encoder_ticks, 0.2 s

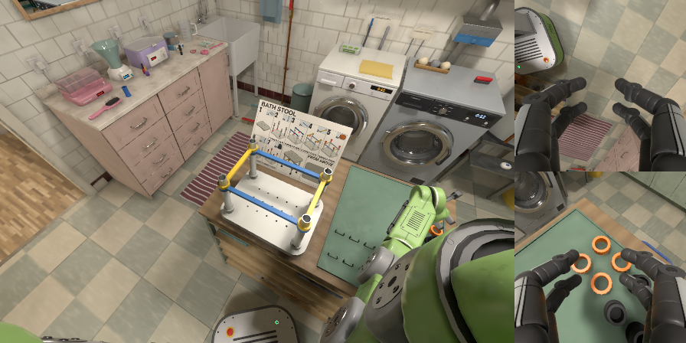R joints 55 -10 65 34 -9 -59 143, 352 -722 106, 8 -69 -72, -99 -13 1, 50, tips 18 -33 147, 18 33 147, -18 33 147, -18 -34 147. L joints 78 -23 79 52 53 -140 -129, 163 584 162, 0 0 -100, 26 97 0, 34, tips 18 25 146, 18 -25 146, -18 -25 147, -18 25 147. Torso joints 821. Base. Head -9 52. Camera 105 -13 821, 61 -10 -79, -17 -99 0
2668,1929,2783,2438,1941,1371,3676,50,18,-33,147,18,33,147,-18,33,147,-18,-34,147,2935,1787,2952,2642,2656,460,577,34,18,25,146,18,-25,146,-18,-25,147,-18,25,147,821,0,0,2048,1940,2640

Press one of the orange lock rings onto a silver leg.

2670,1931,2775,2440,1926,1384,3685,51,18,-32,147,18,34,147,-18,33,147,-18,-34,146,2935,1788,2952,2642,2655,461,577,35,18,25,147,18,-25,147,-18,-25,147,-18,25,147,821,0,0,2048,1940,2640
